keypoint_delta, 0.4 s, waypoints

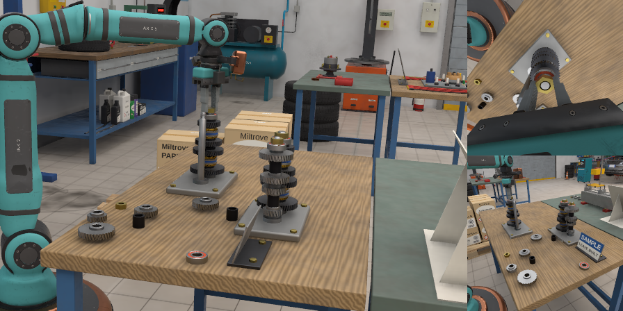R -59 301 1910, 0 100 0, 67 0 74, 31. Base. Camera 536, 1 23 97, 100 -5 0

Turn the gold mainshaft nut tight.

R500500501497501545505501451 B500500500
